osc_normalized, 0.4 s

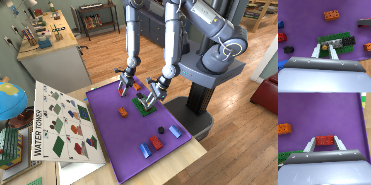R 549 -116 28, 50 -3 -87, -5 -100 0, 62. L 468 105 69, 49 -13 -86, -27 -96 0, 28. Base. Camera 726 533 625, -31 -66 -69, -87 48 -7

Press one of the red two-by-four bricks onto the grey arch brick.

[-0.012, 0.048, 0.176, 0.002, 0.001, 0.201, 0.06, 0.055, 0.133, 0.194, 0.002, 0.003, 0.055, -0.24, 0.000, 0.000, 0.000]
